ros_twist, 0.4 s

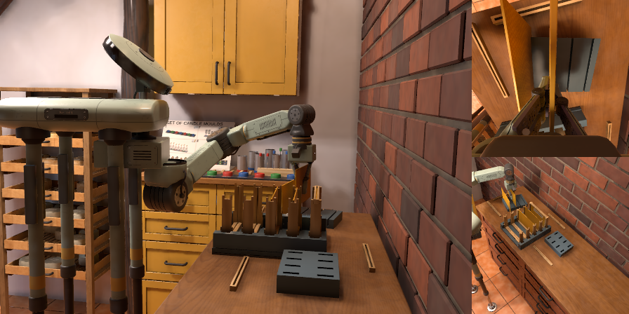R 670 63 111, 4 -2 -100, 92 -39 4, 2. Base. Camera 439 -1553 411, 1 99 -12, 100 0 2

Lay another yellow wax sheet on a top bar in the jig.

twist: {linear: {x: -0.096, y: -0.126, z: 0.180}, angular: {x: 0.01, y: 0.02, z: 0.09}}
gripper: {position: 0.000}
cmd_vel: {linear: {x: 0.000, y: 0.000}, angular: {z: 0.000}}
